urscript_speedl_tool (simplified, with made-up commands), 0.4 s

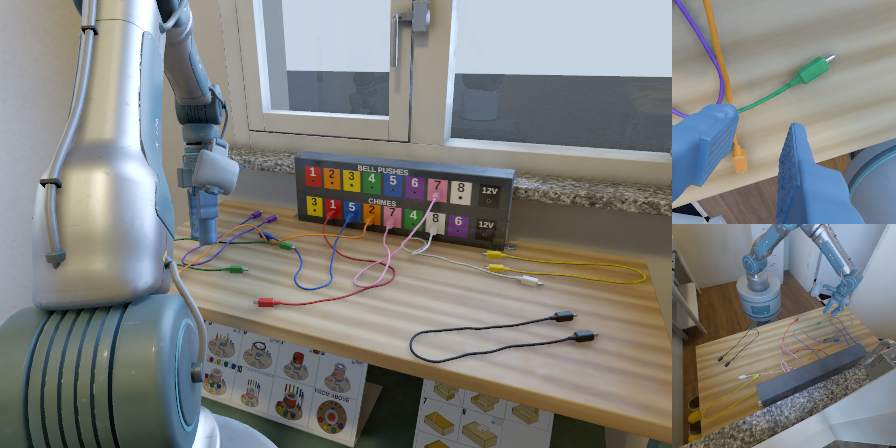R -257 385 821, -1 96 -26, 55 -21 -80, 34. Base. Camera 460, -1 40 91, 100 3 0

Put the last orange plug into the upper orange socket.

speedl(in_tool([-0.130, -0.043, 0.066, -0.13, 0.22, -0.72]), a=5)
rq_move(159)
set_base([0.000, 0.000, 0.000])
